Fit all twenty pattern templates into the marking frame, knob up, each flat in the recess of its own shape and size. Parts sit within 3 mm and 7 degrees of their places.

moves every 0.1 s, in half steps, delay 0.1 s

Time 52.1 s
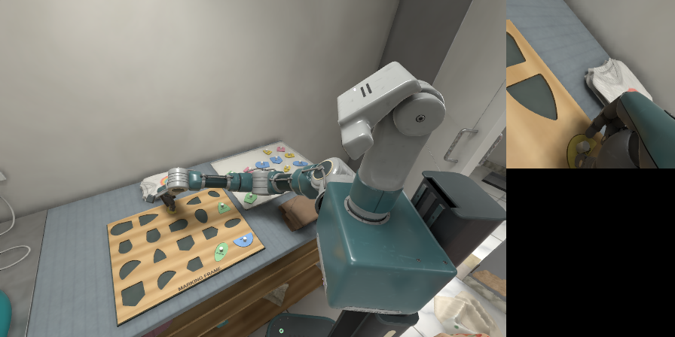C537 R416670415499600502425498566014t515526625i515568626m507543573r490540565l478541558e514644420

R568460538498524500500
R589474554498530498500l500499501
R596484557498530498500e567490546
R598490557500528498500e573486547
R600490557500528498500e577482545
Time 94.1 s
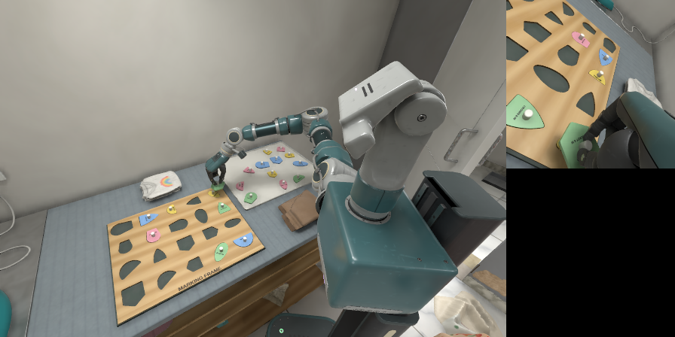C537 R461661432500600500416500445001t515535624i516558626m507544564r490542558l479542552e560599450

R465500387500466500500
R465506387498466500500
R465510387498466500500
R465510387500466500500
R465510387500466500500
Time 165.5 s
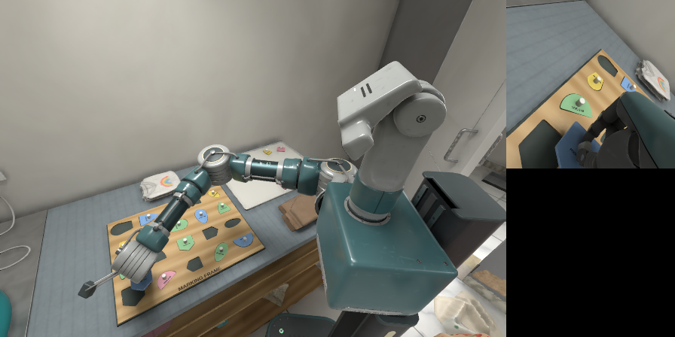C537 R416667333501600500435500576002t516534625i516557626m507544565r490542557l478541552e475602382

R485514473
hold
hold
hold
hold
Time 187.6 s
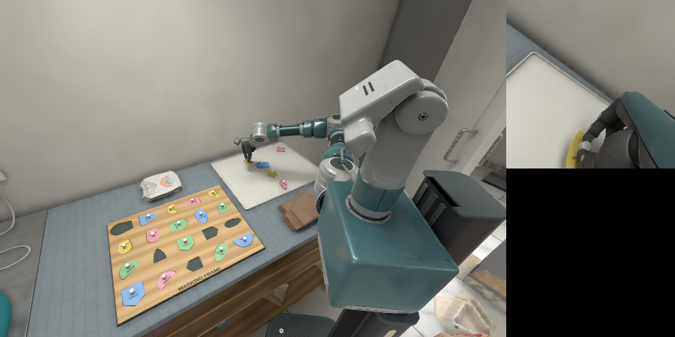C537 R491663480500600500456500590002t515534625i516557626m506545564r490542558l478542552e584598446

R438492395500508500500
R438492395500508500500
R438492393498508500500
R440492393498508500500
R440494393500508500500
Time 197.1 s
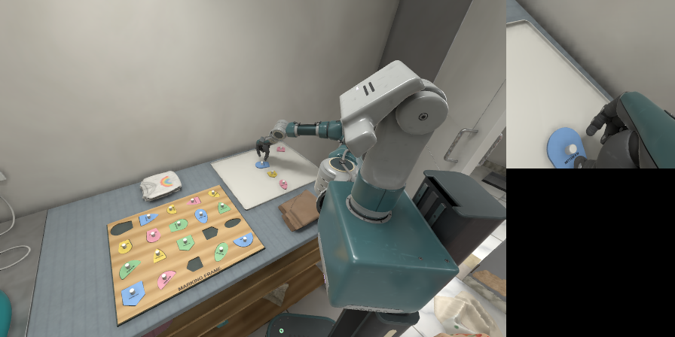C537 R515668501500600501435499576016t515525625i515569625m506543574r490540566l478539560e599598439

hold
hold
hold
R497500494
hold
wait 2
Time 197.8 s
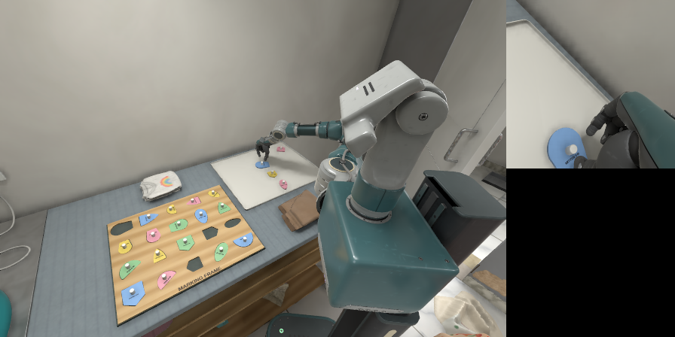C537 R515668501500600501435499576016t515525625i515569625m506543574r490540566l478539560e599598439

R498506496t500504500i500497500
R497516494498500498500t500505499m500500499r500500499l501500499
R498524496t500502500i499500500m499500500r500499500l501500500
R498524496t500501500i499500500
R498524496t500505499i500496499m500500499r500500499l500500499
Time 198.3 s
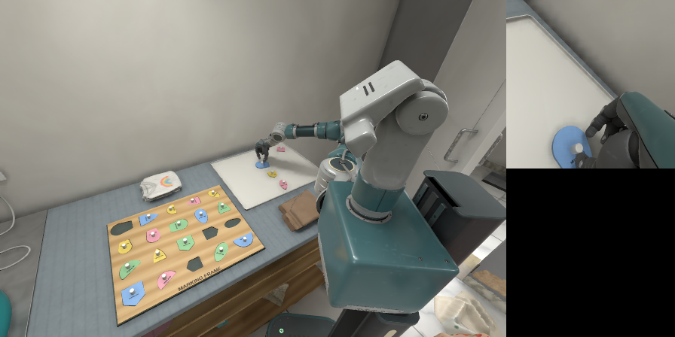C537 R514673500501600500435501576012t515528624i515567625m506543574r490540566l479539559e597598440

R500522496t500503500i500496500m501500500r500501500l500501500
R500516498t500504500
R500510498i500498501m500500501r500500501l500500501
Rt500503500i501496500
R500502498t500503500i501495500
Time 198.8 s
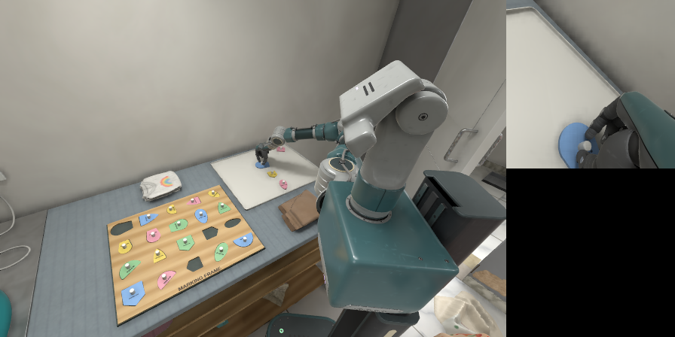C537 R514677500500600500435501576003t515534624i516561625m506543574r490540566l478539560e596599441

Rt500504500i501495500
Ri500496500
Rt500502499i500497499
Rt500506498i500494498m500500497r500500497l501500497
R500496496
R500482496t500508498i501493498m500500497r500500497
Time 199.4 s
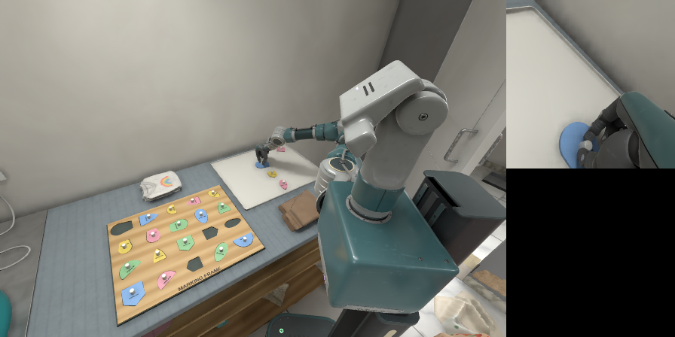C537 R514677500500600500435501576001t515535624i516559625m506543572r490540564l479539558e596599441

R500466496m500500497r500500497l501500497
R500452498t501507498m500500497e510502495
R500446496m500500497r500500497
R500454498m500500497r500500497l500501498
R500468498
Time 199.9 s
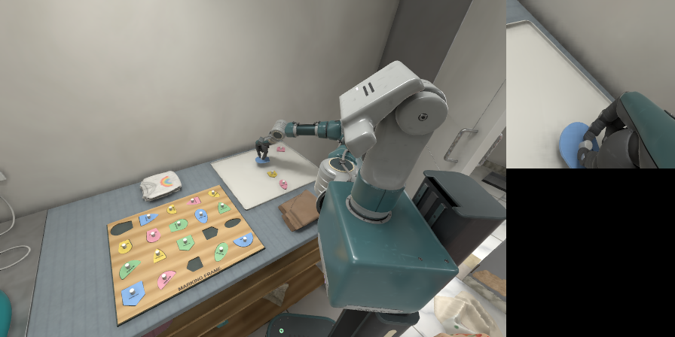C537 R514665500500600500435500576001t515536624i516559625m507544567r490540559l479540554e599598439

R500484498m500500497r500501498
R500492496m500501498l500501499
R500498496
hold
Rm500500499r499501499 B501501500
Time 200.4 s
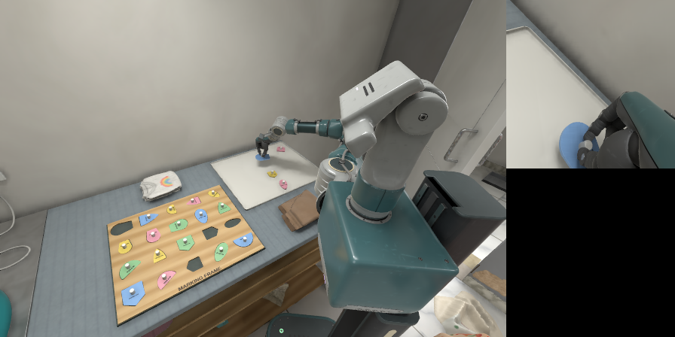C537 R514664500501600500435501576001t515536624i516559625m507545565r490541558l479541552e599598439

B508506500
B520514500
B531522500
B535524501
B528520501
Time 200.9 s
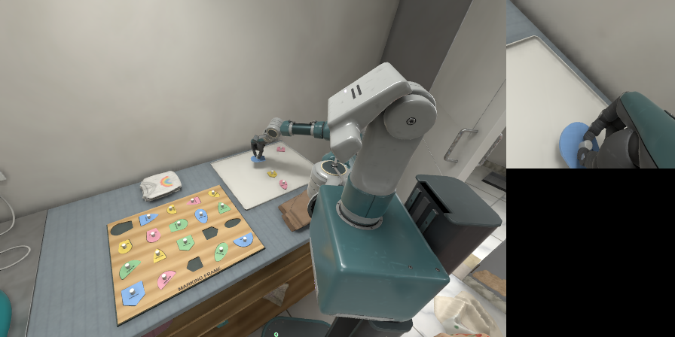C537 R503664494501600500435500576001t515536624i516559625m507544564r490541557l478541552e588598433

B515510500
hold
hold
hold
hold
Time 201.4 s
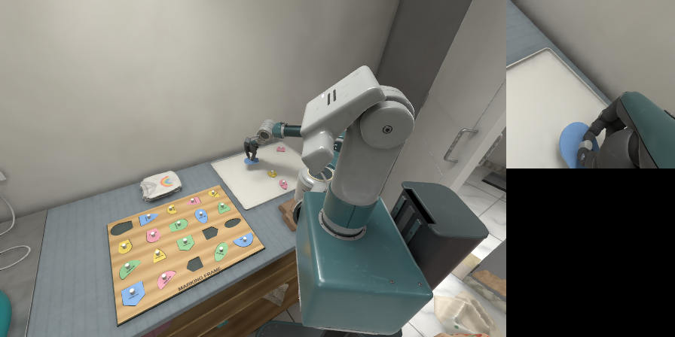C537 R500664492500600500435501576001t515536624i516559625m507544564r490541557l478541552e585598431

hold
hold
hold
hold
hold
hold
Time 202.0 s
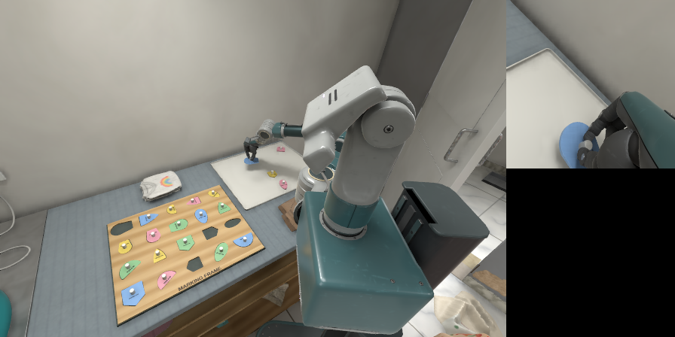C537 R499664492501600500435501576001t515536624i516559625m507544564r490541557l478541552e584598431

R480496482500498500500
R461492466500496500500
R437488446500494500500
R422486435500492500500
R413484428500492500500
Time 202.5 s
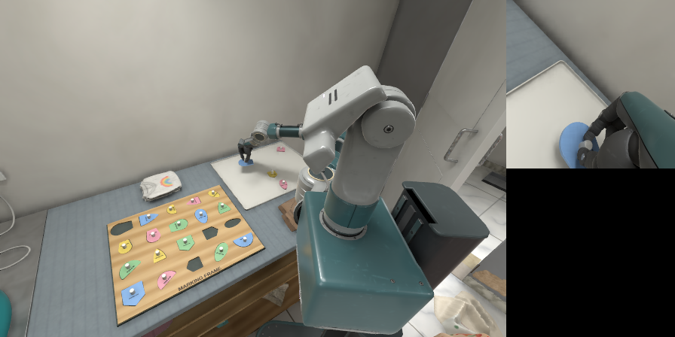C537 R488662482500600500432501573001t515536624i516559625m507544564r490541557l478541552e580597433

R411484426500492500500
R412482424500492502500e448504519
R412480424500492502500e442506520
R413480426500492502500e434502520
R411482426500490500500e427500517
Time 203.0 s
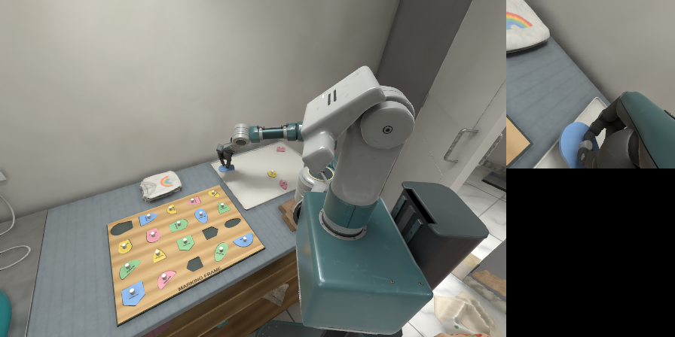C537 R463657462500600500427500568001t515536624i516559625m507544564r490541557l478541552e566597438

R412486424500490500500
R413486426500492500500
R415488426500492500500
R412488424500492502500
R412492424500492502500
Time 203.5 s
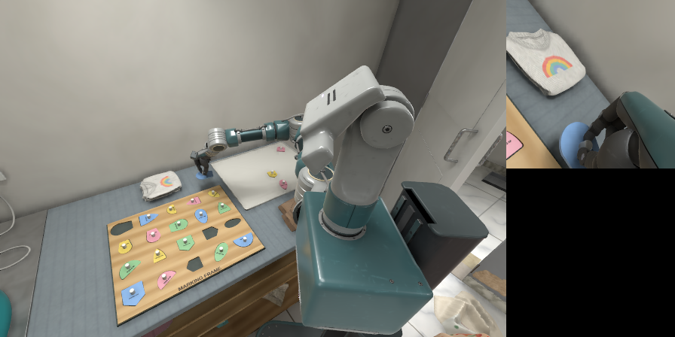C537 R441654443500600500421500562001t515536624i516559625m507544564r490541557l478541552e545597441

R414496424500492502500
R415504426500492500500
R415508426500492500500
R414510424500490500500e401498477
R414510424500490502500e403496473
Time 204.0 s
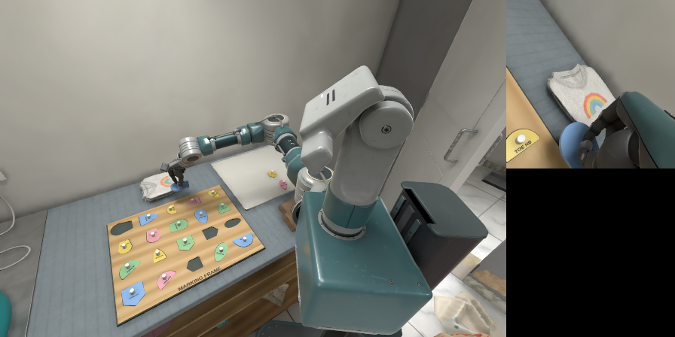C537 R418656425500600500417501555001t515536624i516559625m507544564r490541557l478541552e520597438

R415512426500492502500
R417516425500492502500
R417516425500492502500
R417518425500492500500
R417518425500492500500
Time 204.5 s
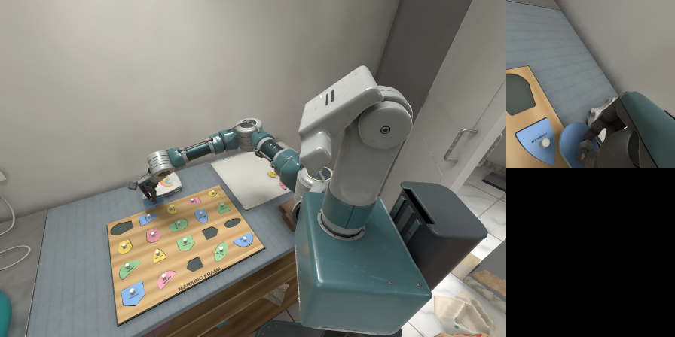C537 R398660408500600500413501550001t515536624i516559625m507544564r490541557l478541552e496598427

R417522425500490502500e415514434
R419526427502492502500e421516427
R425524433502492502500e427514425
R443524445500494502500e446518437
R460522464500496502500
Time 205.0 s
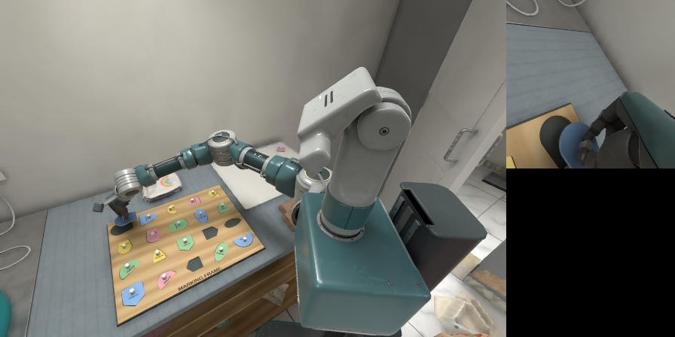C537 R378667391500600500410500544001t515536624i516559625m507544564r490541557l478541552e477602410

R482514482
hold
hold
hold
hold
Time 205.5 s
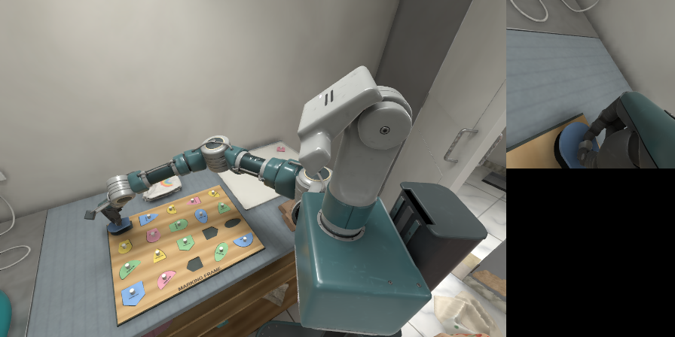C537 R375669389500600500410500543001t515536624i516559625m507544564r490541557l478541552e475603407

hold
hold
R504498500
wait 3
R502506500494498503500
R504514502489498507500
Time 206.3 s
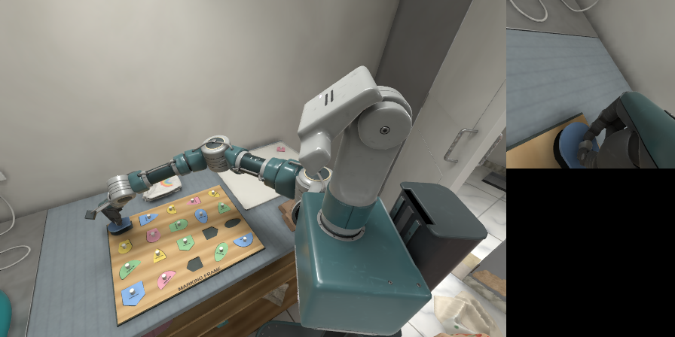C537 R375669389500600500410500543001t515536624i516559625m507544564r490541557l478541552e476603407

R506518503487498509500
R504516502491498507500
R504512500494500505500
R502510498
R502504500500500500500
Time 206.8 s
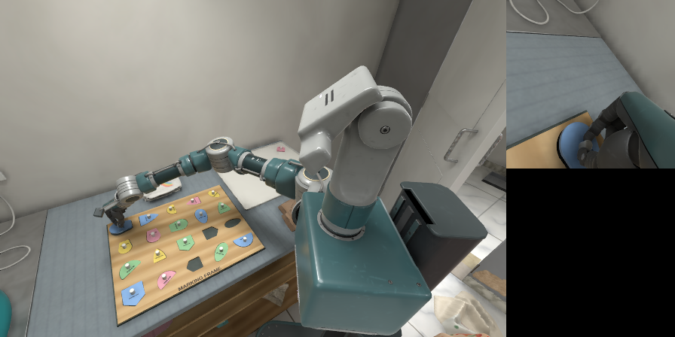C537 R376673390494599491409498542001t515536624i516559625m507544564r490541557l478541552e478607410

R504502502504500498500
R504506498514500495500
R501508492522500494500
R499506492518500494500
hold
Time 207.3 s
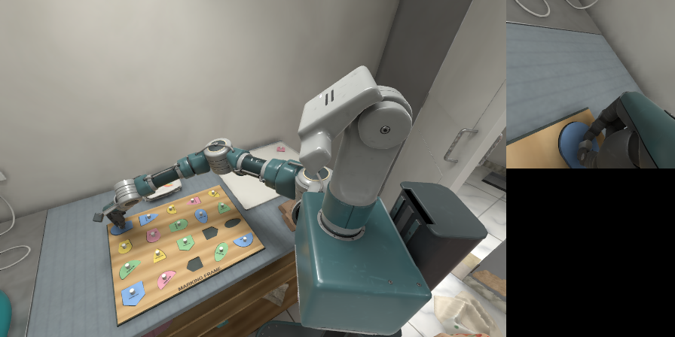C537 R376675390498600501409498542001t515536624i516559625m507544564r490541557l478541552e475607407

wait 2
Rt500505499i501494498r500501500
R502500496t500502500i500498500r500501500
Rt500499500i500501500r500499500
Rt500499500i500501500r500499500
Rt500498500i500502500
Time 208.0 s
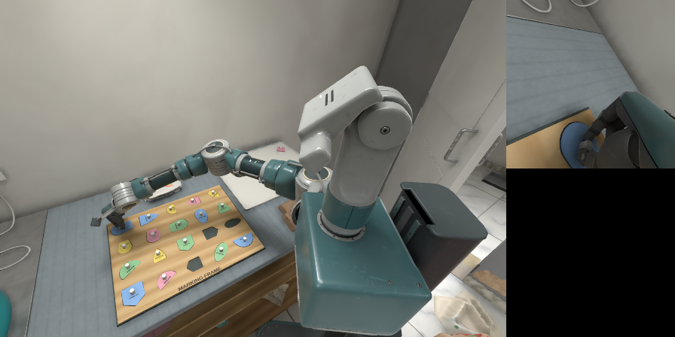C537 R376675390498600502409498542003t515534624i516560626m507544564r490541558l478541552e475607406

Rt500497500i499503500
Rt500497500i499504500
Rt500497500m500499503r500500502l500499502
Rm500499505r500499504l501498503
Rm500500504l500499505
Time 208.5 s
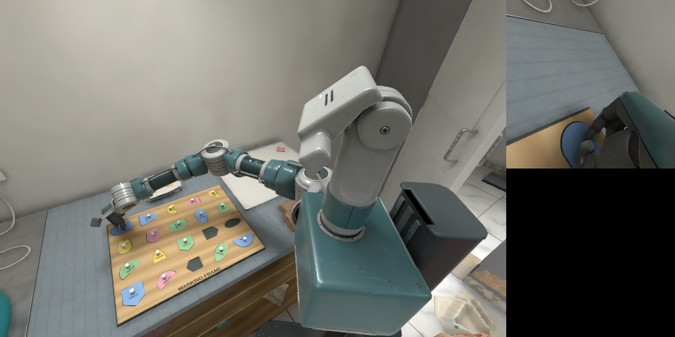C537 R376675390499600502409498542008t515531624i515564626m507544566r490541559l478540553e475607406

R502494500t500498500i500501500m500500502
R502482498t500495500i500504500m500500502r500500502l500500504
R502468498t500495500r500500502l500500502
R504456498m499500502r500500502l501500501
R504452500m499500502r500500502l501500501
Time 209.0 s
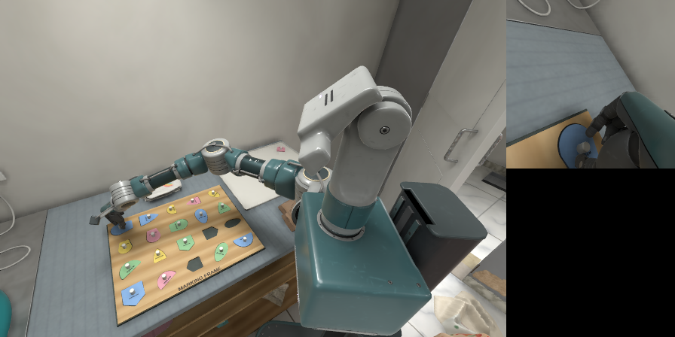C537 R376670390499600502409498542015t515525624i515568626m507543570r490540564l478539559e476604408

R502456498m500500502r500500502e502478504
R502470498m500500502r500500502e496482498
R502484496m500500502
Rm500500502
hold
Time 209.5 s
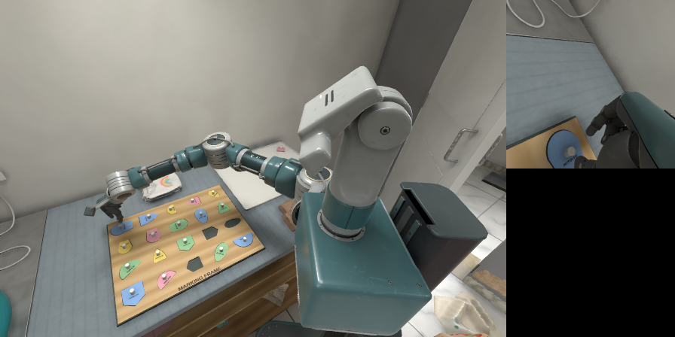C537 R376664390499600502409498542016t515525624i515569626m506543574r490540566l479539560e476601408

hold
B498498500
B491494500
B481486500
B471479500
B462472500
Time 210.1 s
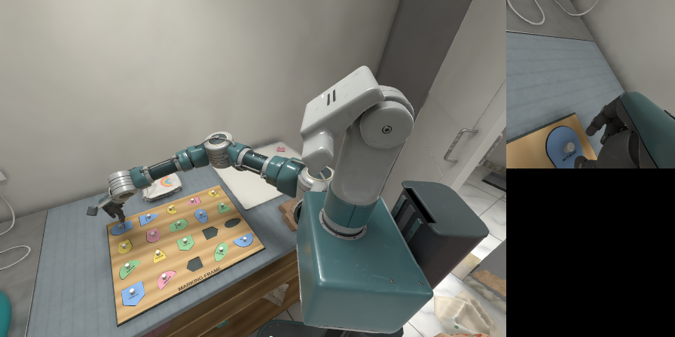C537 R380664392499600503409498542016t515525624i515569626m506543574r490540566l479539560e483601413

B455467499
B450463499
B446460500
B444459500
B444459500
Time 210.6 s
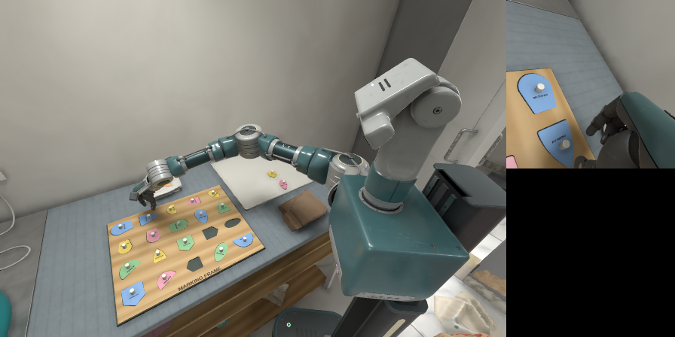C537 R410664411499600502409498542016t515525624i515569626m506543574r490540566l479539560e510601429

B447461500
B451463500
B457468500
B464473500
B472479500
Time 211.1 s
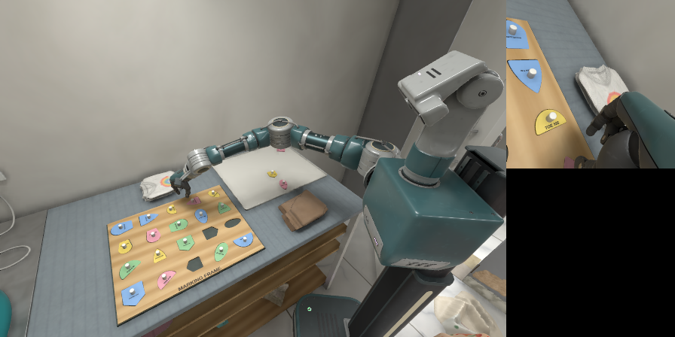C537 R434664426498600502409498542016t515525624i515569626m506543574r490540566l479539560e536601445

B481486500
B491494500
hold
hold
hold
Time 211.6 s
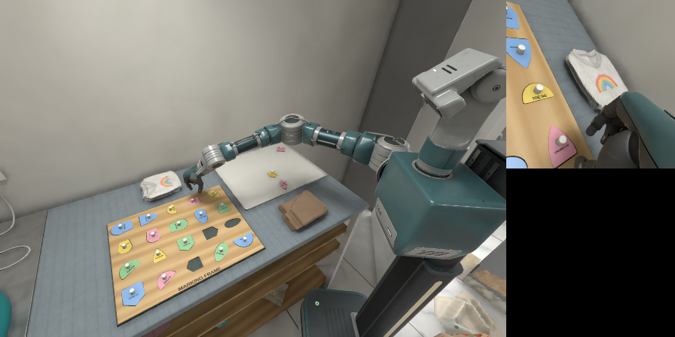C537 R441664429499600502409498542016t515525624i515569626m506543574r490540566l479539560e541601447

hold
hold
hold
hold
hold
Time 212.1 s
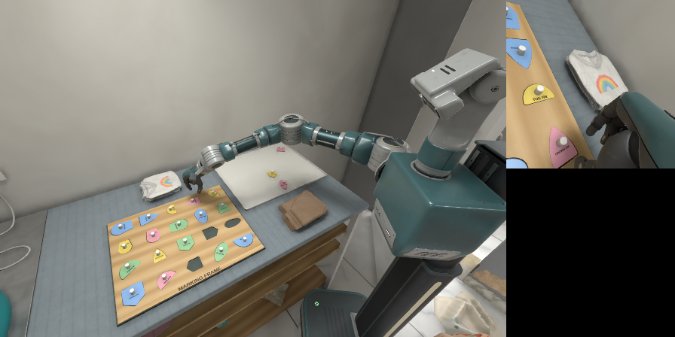C537 R441664430499600502409498542016t515525624i515569626m506543574r490540566l479539560e541601448

R525500506500496500500
R552500515500494500500
R581500529498490498500
R597498531498488498500
R607496532498486498500e590488576
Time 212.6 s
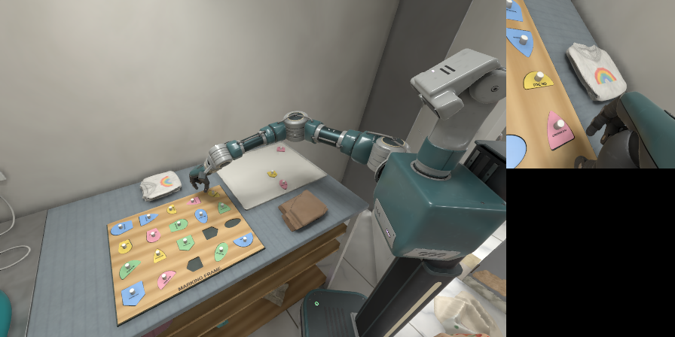C537 R455664434499600502407498536016t515525624i515569626m506543574r490540566l479539560e553600460

R609492532498484498500
R609488532498484498500
R610488534498486498500
R610488534500486498500
R610490534500484498500
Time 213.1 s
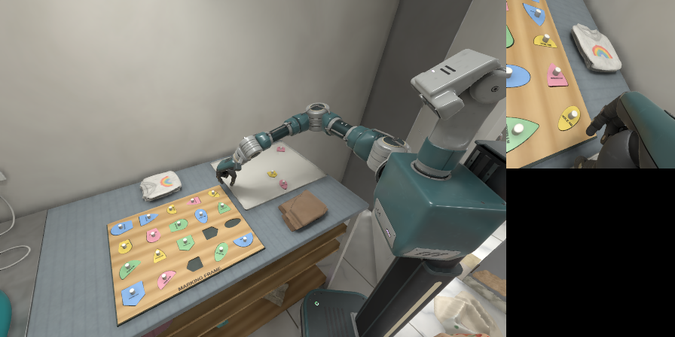C537 R480662442499600500403499525016t515525624i515569626m506543574r490540566l479539560e580598476

R610498534500484498500
R612506534500486498500
R612510534500486498500
R610510534500484498500
R610510534500484498500
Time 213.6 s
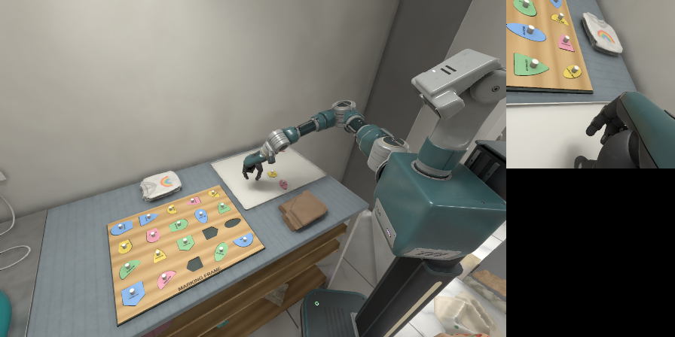C537 R508663451499600500401499512016t515525624i515569626m506543574r490540566l479539560e610598481

R610512534500486498500
R609512532500486498500
R603514530500486498500e610496474
R581518525500488498500e586502476
R554520515498492500500
